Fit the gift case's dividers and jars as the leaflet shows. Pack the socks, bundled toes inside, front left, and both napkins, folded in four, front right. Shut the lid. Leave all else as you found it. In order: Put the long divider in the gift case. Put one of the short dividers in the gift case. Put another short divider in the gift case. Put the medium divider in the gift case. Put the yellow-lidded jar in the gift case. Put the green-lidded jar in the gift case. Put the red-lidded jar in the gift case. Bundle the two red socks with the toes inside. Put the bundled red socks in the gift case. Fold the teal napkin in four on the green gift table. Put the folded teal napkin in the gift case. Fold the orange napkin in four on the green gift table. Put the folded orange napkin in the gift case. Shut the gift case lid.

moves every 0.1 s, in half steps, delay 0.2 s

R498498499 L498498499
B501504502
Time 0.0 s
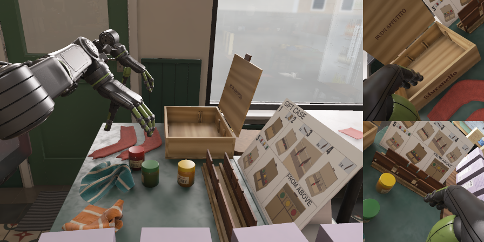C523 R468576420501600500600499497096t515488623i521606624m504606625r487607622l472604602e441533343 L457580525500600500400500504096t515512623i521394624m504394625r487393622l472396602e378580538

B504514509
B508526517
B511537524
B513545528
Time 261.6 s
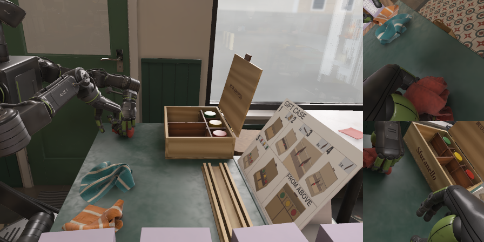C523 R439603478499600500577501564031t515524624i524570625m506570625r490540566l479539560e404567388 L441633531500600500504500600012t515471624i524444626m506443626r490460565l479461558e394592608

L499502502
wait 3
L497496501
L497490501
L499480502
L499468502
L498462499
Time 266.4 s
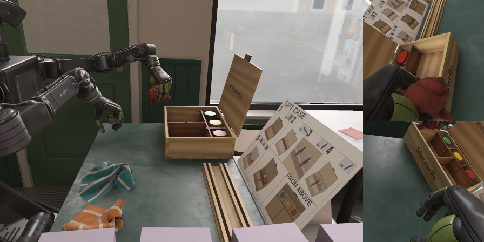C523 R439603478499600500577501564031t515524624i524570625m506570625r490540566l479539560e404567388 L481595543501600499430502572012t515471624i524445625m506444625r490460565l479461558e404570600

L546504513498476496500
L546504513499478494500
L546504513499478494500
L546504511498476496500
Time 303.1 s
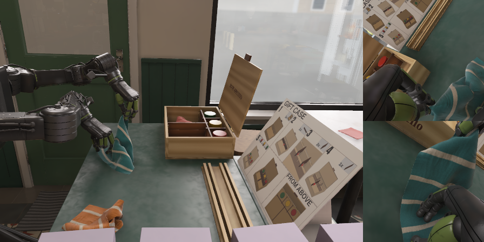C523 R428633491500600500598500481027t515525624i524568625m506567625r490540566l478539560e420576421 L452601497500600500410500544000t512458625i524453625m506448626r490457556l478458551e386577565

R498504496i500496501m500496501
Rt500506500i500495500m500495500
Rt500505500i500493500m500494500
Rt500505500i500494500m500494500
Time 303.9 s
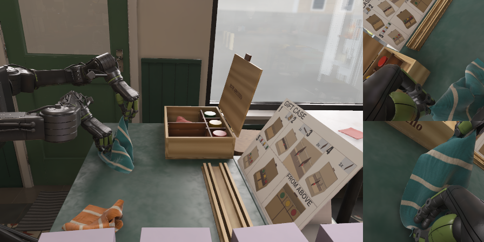C523 R428633491500600500598500481005t515536625i524556626m506555626r490540566l478539560e420576421 L452601497500600500410500544000t512458625i524453625m506448626r490457556l478458551e386577565

Rt500507499i500494498m500495499 L498498499
Rt500507499
Ri498497499
R499504497t502515494i496493497m499493496r500500498l501500498
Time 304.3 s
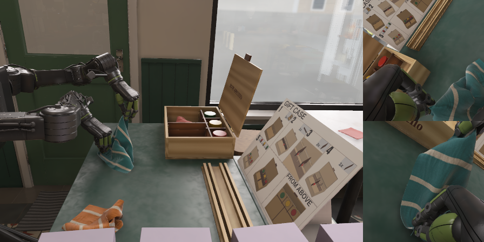C523 R428633491500600500598500481000t515541625i525550626m506549626r490540566l478539560e420576421 L452601497500600500410500543000t512458625i524453625m506448626r490457556l478458551e386577565

Rt503525488i495487494m498488493r500500497
Rt504530485i495484493m498486491r500500497l501500497
Rt503527486i495487494m498487492r500500497
R497504498r500500497l501500497
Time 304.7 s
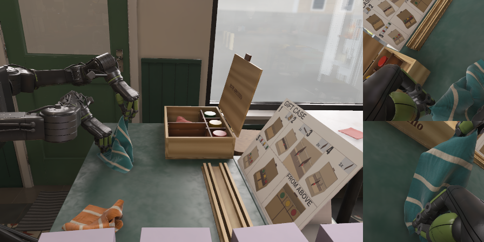C523 R428633491500600500598500481000t516545624i524548625m507547625r490540564l479539558e420576421 L452601498500600500410500543000t512458625i524453625m506448626r490457556l478458551e386577565

Rt503525487r500500497
Ri494489495r500500497l500500498
Rr500501497l500500498
R498504496l500501498
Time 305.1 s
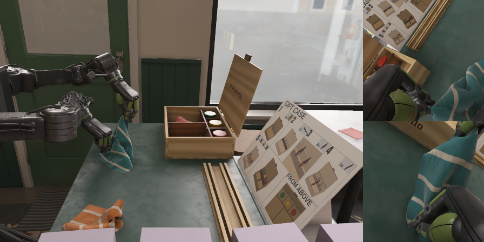C523 R428633491500600500598500481000t516547623i525546624m506547624r490540560l479539554e420576421 L452601497500600500410500544000t512458625i524453625m506448626r490457556l478458551e386577565

R498506496r500501498
Rl500501499
Rr500501499l500501499
hold
R497504498r499501499l500501499
Rr499501499
hold
Rr500501499
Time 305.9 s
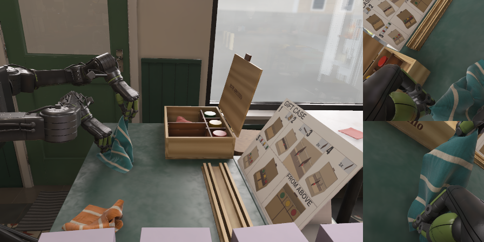C523 R428633491500600500598500481000t515547623i524547625m506547624r490542556l478542551e420577421 L452601497500600500410500544000t512458625i524453625m506448626r490457556l478458551e386577565

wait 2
R498500496
R498496496
R498486499
R498476499
R498470499
R499468497
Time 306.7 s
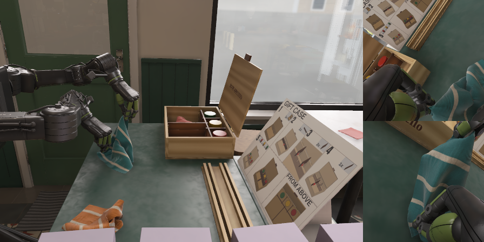C523 R428631491500600500598500481000t515547623i524547625m506547624r490543556l478542551e420576421 L452601497500600500410500544000t512458625i524453625m506448626r490457556l478458551e386577565

R499468497
R498472499
R498478499t500496502i500503501m501503501r500500502l501499502
R498486499r500499505l501498504
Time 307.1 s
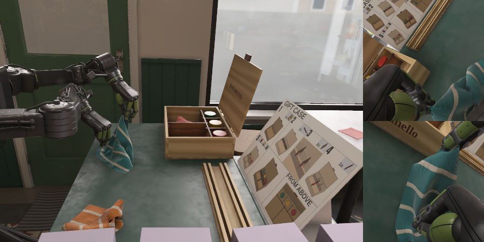C523 R428625491500600500598500481000t515547623i524547625m506547624r490543556l478542551e421573421 L452601497500600500410500544000t512458625i524453625m506448626r490457556l478458551e386577565

Rt500498500r500498507l501498505
R498496496t500502499i499499499m500499499l500499504
Rt501502498m499499499r500500501l500500501
Rt501500499i500500499m499500500r500501498l500501498
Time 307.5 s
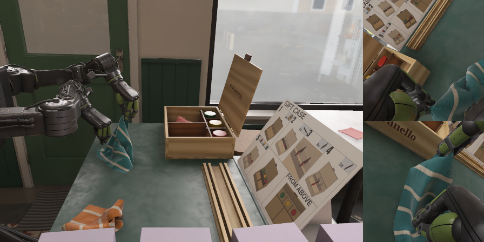C523 R428623491500600500598500481000t515546624i524550626m506550625r490541562l479539556e421572421 L452601497500600500410500544000t512458625i524453625m506448626r490457556l478458551e386577565

R498498499t501499499i501501500m499501500r500500499l500500499
Rl501500501
Rt501501499l501500501
R498498496501496498500
R498498492501492498500t500500499i501503501r500500499l500500499
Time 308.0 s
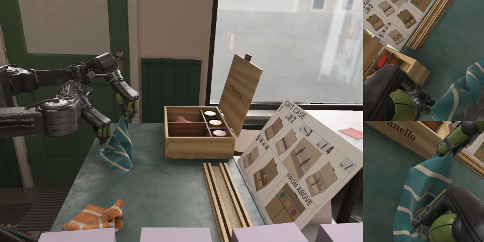C523 R428623491500600500598500481000t515544623i524548625m505549624r490541561l479540555e421572421 L452601497500600500410500544000t512458625i524453625m506448626r490457556l478458551e386577565

R498498484500486500500m500502501
R500496478500478500500 L498498499
R499494473500472500500
R499492468500468500500e514488449 L497496501
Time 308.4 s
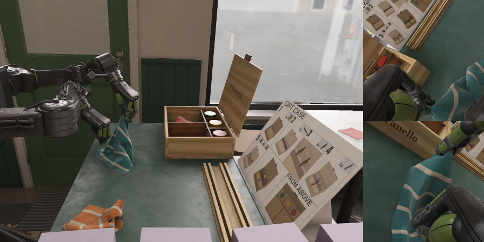C523 R428623490500600500599500487000t515544622i524549625m505549624r490541561l479540555e422571418 L452601498500600500410500544000t512458625i524453625m506448626r490457556l478458551e386577565

R499490468500468500500i501502500e512486446
R501488469500468500500m499502501e509484446 L498496499
R501488469502468501500 L498496499
R504486469502470501500i501503501
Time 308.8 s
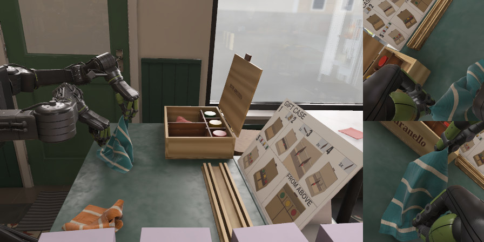C523 R428621484500600500599500511000t515544622i525549625m505550624r490541561l479540555e424569407 L452601498500600500410500543000t512458625i524453625m506448626r490457556l478458551e385577565

R504484469500472500500t501500500 L498494499
R502486471500472500500
R504484472501472498500 L497494501501498498500
R507480471501474498500m501500500 L496492499
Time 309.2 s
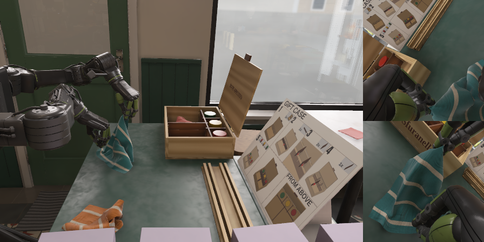C523 R429619477500600500594500533000t514544622i525550626m504551625r490541561l479540555e426567394 L452600498500600500410500544000t512458625i524453625m506448626r490457556l478458551e385577565

R509474468501474498500 L494488498499496497500
R512470467503474499500 L492484497499494497500
R515466467504476498500m500499500 L491480496499492497500
R516464468502476497500t500501500i500500499 L491478496498492496500
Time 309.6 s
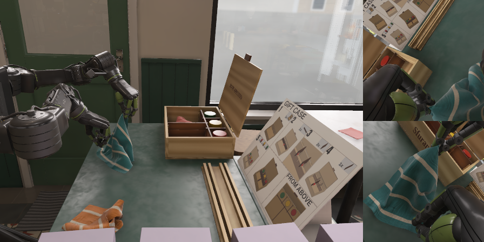C523 R431615471501600500585499552000t515544622i525551626m505551625r490541561l479540555e425566381 L451599498501600500409501542000t512458625i524453625m506448626r490457556l478458551e385577565

R517462470502478497500e485480450 L489478498498492496500
R517458473505480496500 L489476498498490496500
R515458474504480498500 L489474498499490494500
R514460475502482497500 L489474498501492496500
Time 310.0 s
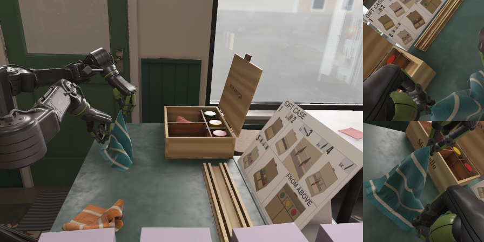C523 R435607465503600503574496567000t514543622i525549625m505551626r490541561l479540555e422563369 L450595498503600499407504536000t512458625i524453625m506448626r490457556l478458551e384575566

R513460480502486497500 L489474498499494497500
R509462482504488498500m501499500 L489474495498494496500
R508460484504488498500 L488474497498494496500
R508458484504488498500m500499499 L488472497499494497500
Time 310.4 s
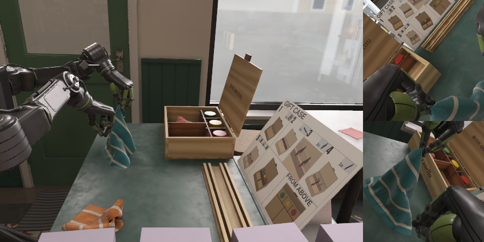C523 R438599460505600505564493576000t514543622i525549625m505551626r490541561l479540555e419560361 L448590498507600498405507530000t512458625i524453625m506448626r490457556l478458551e384573566

R508458484504488498500 L489470495501494496500
R508458484504488498500 L487470494499494494500
R507456486504490498500 L486468493499496494500
R506454487504492498500 L486468493499496497500e501478498
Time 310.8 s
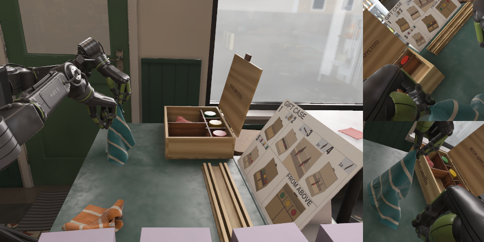C523 R440590457506599509557490582000t514543622i525549625m505551625r490541561l479540555e416559357 L446584497510599497404510525000t512458625i524453625m506448626r490457556l478458551e385571566

R507454490504492498500m501498500 L486466493499494497500e506478494
R505454492504492498500 L486464493499494494500e506484494
R504454493504494498500 L487466491e505484496
R502458494504496498500m500499499 L487468494499496497500
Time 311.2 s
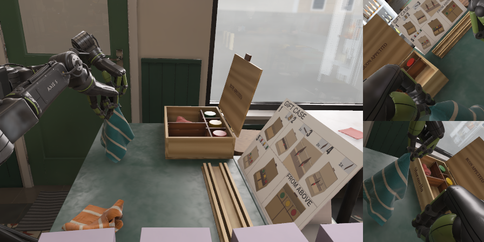C523 R442580454507599512550486585000t514543622i525549625m505551625r490541561l479540555e415557355 L443577496513599497403514522000t512458625i524453625m506448626r490457556l478458551e385567566

R502464494502498497500 L489472495499496497500
R501474496 L492480495499498497500
R500484500503500499500 L495488497
hold
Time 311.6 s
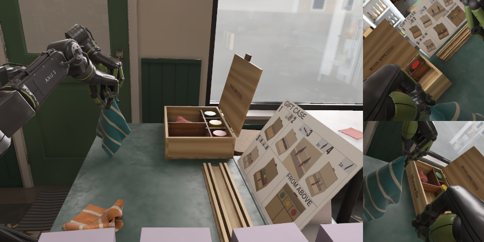C523 R443571453508599515547483587000t515543622i525549625m506551626r490541561l479540555e414554354 L441571495516599497403517519000t512458625i524453625m506448626r490457556l478458551e386563565

R498500499500500500500
hold
hold
hold
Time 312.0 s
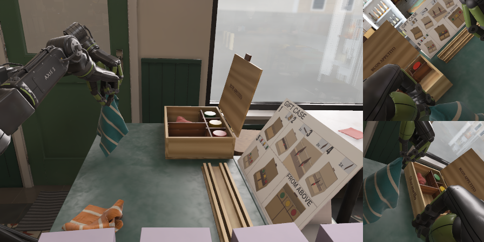C523 R444570453508598516547482586000t514543622i525549625m506551626r490541561l479540555e414554355 L441569495517599497403517518000t512458625i524453625m506448626r490457556l478458551e386563564

hold
hold
hold
Rt500501499
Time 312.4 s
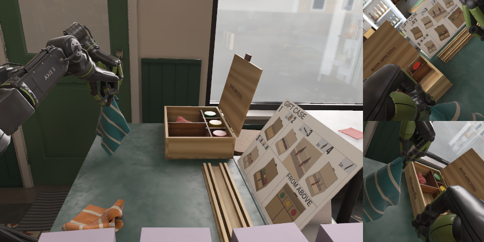C523 R444570453508598515547482587000t514543622i525549625m506551626r490541561l479540555e414554355 L440569495517599497403517518000t512458625i524453625m506448626r490457556l478458551e386563564

Ri501503500
hold
hold
hold
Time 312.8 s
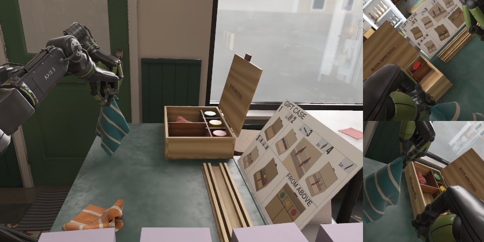C523 R444570453508598515547482587000t514543622i525549625m506551625r490541561l479540555e414554355 L441569495517599497403517518000t512458625i524453625m506448626r490457556l478458551e386563564

hold
hold
hold
hold
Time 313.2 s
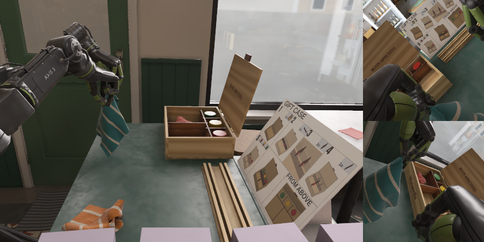C523 R444570453508598515547482587000t514543622i525549625m506550625r490541561l479540555e414554355 L441569495517599497403517518000t512458625i524453625m506448626r490457556l478458551e386563564

hold
Ri502504501
Ri503508502m500498499
Rt500490503i503520504m499492490
Rt498467505i500536504m499487473r500500502l500500501
Rt496450501i493547499m501492458l500500502
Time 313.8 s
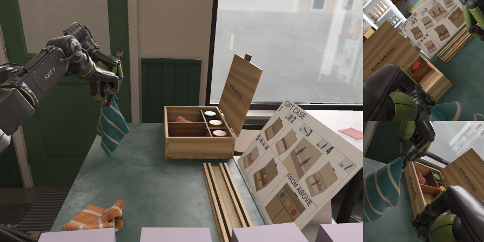C523 R444570453508598515547482587000t515543622i525550626m506550625r490541561l479540555e414554355 L441569495517599497403517518000t512458625i524453625m506448626r490457556l478458551e386563564

Rt500460498i491538495m501502463r500500502
Ri493521495r500500502l500500502
Rt502489497i495510496r500500502
Rm500501498r500500502l500500502
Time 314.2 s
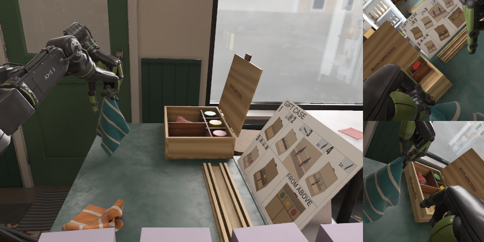C523 R444570453508598515547482587056t512497625i521597627m506540582r490541563l478540557e414554355 L441569495517599497403517518000t512458625i524453625m506448626r490457556l478458551e386563564

Rr500500502
Ri499504499l501500501
hold
Rt501501501i500502499
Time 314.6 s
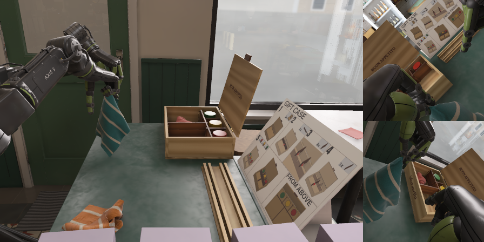C523 R444570453508598515547482587071t514487622i516603625m506543575r490541565l478540559e414554355 L441569495517599497403517518000t512458625i524453625m506448626r490457556l478458551e386563564

Rt501517502i500490501
Rt501519502i500482502 L498496499501504498500
R498500499i499484501 L498494499501510498500
R498502499500502500500t500512500i500487500 L498494499500516500500
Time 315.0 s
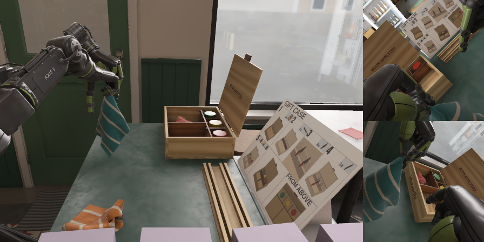C523 R444570453508598515547482587067t515491624i516602624m506543574r490541566l479540559e414554355 L441569495517599497403517518000t512458625i524453625m506448626r490457556l478458551e386563564

R497506501500504500500t500514500i500488500 L498494499500520500500
R496506499t500508500i500492500e498498496 L498494499502524501500
R497506498500502500500t500507500i500494500m500500499e496496495 L498492499502526501500
R498504499500504500500t500499500i500498500m500500499 L498492499502526501500
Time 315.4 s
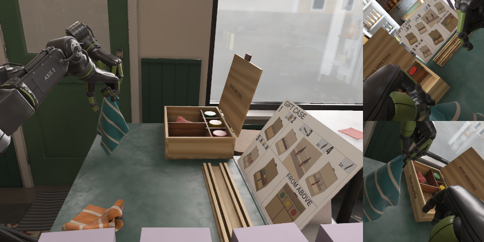C523 R444571453508598515548483586036t515512625i515582625m506543574r490541566l479540559e414554355 L441569495517598495406517529000t512458625i524453625m506448626r490457556l478458551e385564565

R497506501t500502500i500497500m501500500 L498492499500526500500
R496504499500502500500t500505499i500494499m501500500 L500492500500526500500
R497506498500504500500t501517497i502483497m500500498r500500498l500500498 L500492500502526501500
R498506499t500502500i500498500m499500500r500499500l500499500 L499492497502526501500
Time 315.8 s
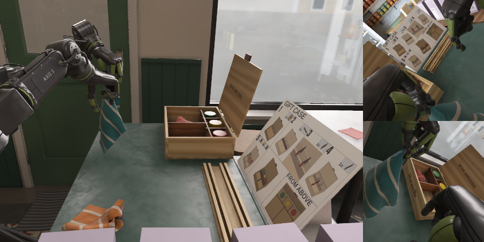C523 R443572454509598515550483585029t515516625i515576625m506543574r490541566l479540559e414553354 L441567495515599493413516547000t511458625i524453625m506448626r490457556l478458551e384566566

R498506499501504498500t499496501i499506501 L499492497502526501500
R496506499l500500501 L499492497502526501500
R496506499500502500500m500500501 L499492497500526500500
R497506501500504500500t500499500 L498494499500526500500
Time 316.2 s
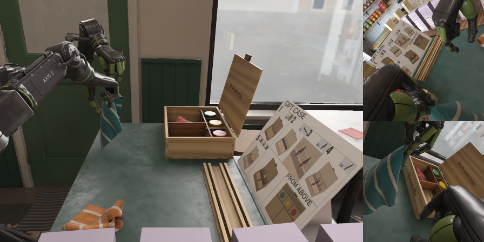C523 R443574454509598515552482583019t515523624i516570625m506543573r490540565l479539559e414554354 L441566495512599491424515564000t511458625i524453624m506448626r490457556l478458551e385567566

R497506501500504500500 L498494499503526499500
R498506499 L498492499503526499500
R497506498500502500500 L499492497502526501500
R497506498500504500500 L499492497502526501500
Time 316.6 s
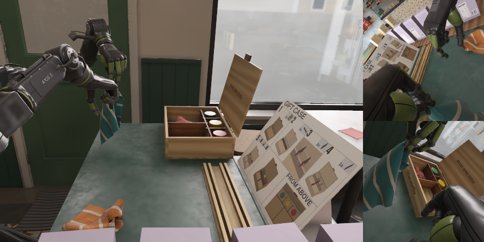C523 R443576454510598515554482582024t515520624i515574625m506543574r490540566l479539559e414554354 L441565494510599490439514578000t511457625i524453624m506448626r490457556l478458551e387568564

R497506501500504500500 L499492497502526501500
R497506501 L498492499502526501500t507470486
R496506499500502500500 L498492499502526501500
R497504498500504500500 L499492497502526501500e513492487
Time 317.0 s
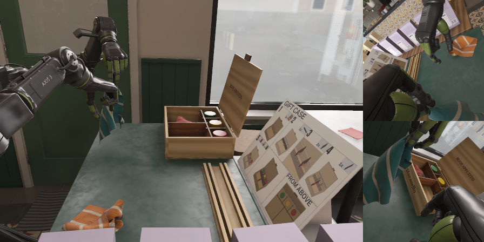C523 R443578454510598514556483581024t515520624i515574625m506543574r490540566l479539559e414555354 L441564494508599489456513589000t511457625i524453624m506448626r490457556l478458551e390568562

R498504499500504500500 L499492497502528501500
R498506499500504500500 L499492497502526501500
R496508499 L499494497502526501500
R496506499500502500500 L498492499500526500500
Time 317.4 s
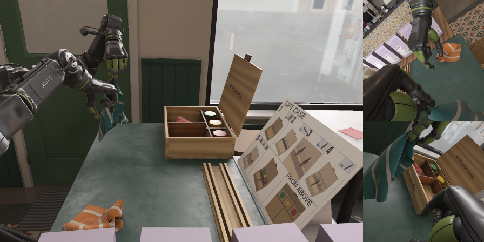C523 R443579454510598514558483579024t515520624i515574625m506543574r490540566l479539559e414555354 L441562494504599489475512596000t511457625i524454624m506447626r490457556l478458551e394567558

R498504499501504498500 L498492499500526500500
R498506499 L498492499503526499500
R496506499500502500500 L498492496503526499500
R496506499500504500500 L499492497502526501500
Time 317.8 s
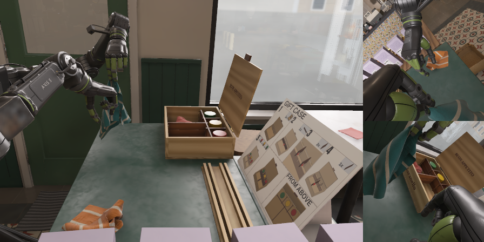C523 R443581454511598514560482578024t515520624i515574625m506543574r490540566l479539559e414556354 L442561494502599489494511599000t511457625i524454624m506447626r490457556l478458551e397566554

R497506501500504500500 L499492497502526501500e512478482
R497506501 L499492497502526501500e507470486
R497504501500502500500 L498492499502526501500e508470484
R498504499500504500500 L498494499502524501500e504476486
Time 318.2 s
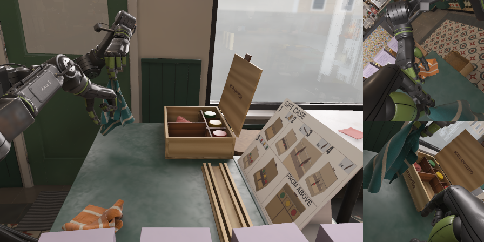C523 R442583454511598514562482576024t515520624i515574625m506543574r490540566l479539559e414556354 L442560494499599490515510598000t511457625i524454624m506446627r490457556l478458551e401563550

R497504498 L499494497503518499500e503476488
R497504498 L498494499501512498500
L497496498500508500500e501488496
hold
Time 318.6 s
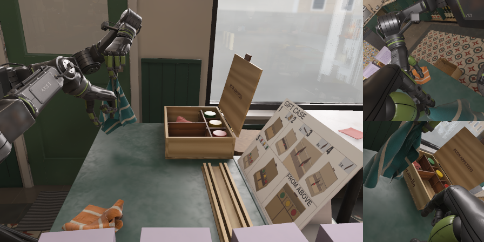C523 R442584454511598514564482575024t515520624i515574625m506543574r490540566l479539559e414557354 L442559494497600492531509594000t511457625i524454624m506447626r490457556l478458551e402557547

hold
hold
hold
hold
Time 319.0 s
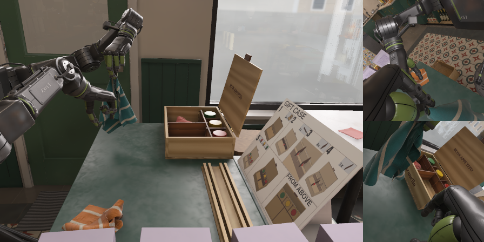C523 R442585454511598513564482575024t515520624i515574625m506543574r490540566l479539559e414557354 L442559494497600492535509593000t511457624i524454624m506447626r490457556l478458551e402555546

hold
hold
hold
hold
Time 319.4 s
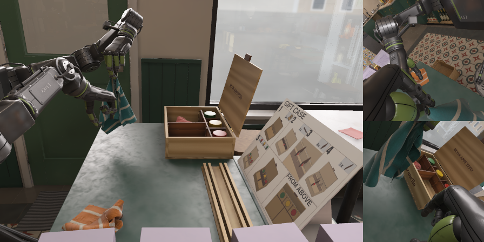C523 R442585454511598513564483575024t515520624i515574625m506543574r490540566l479539559e414557354 L442559494497600492535509593000t511457624i524454624m506447626r490457556l478458551e402555546

hold
hold
hold
hold
